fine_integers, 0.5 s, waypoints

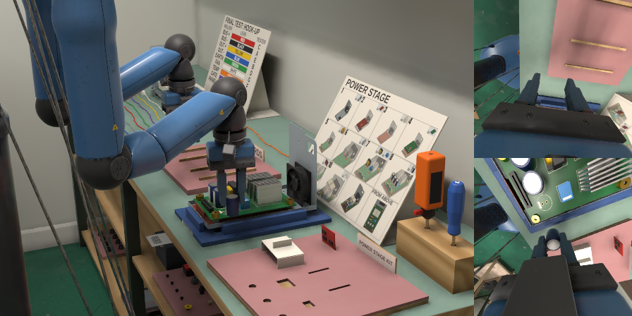R 366 -85 102, 0 -1 -100, 98 -19 0, 28. L 368 252 137, 0 0 -100, 100 0 0, 50. Base. Camera -138 -1462 704, 33 88 -33, 93 -36 -3
36634,-8464,10157,24233,19910,-69,2836,36847,25151,13664,-22189,-22208,-3,5013,0,0,0

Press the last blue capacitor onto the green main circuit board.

37349,-2087,9164,22348,22127,-26,1636,36846,25175,13656,-22120,-22336,46,5013,47,-63,3
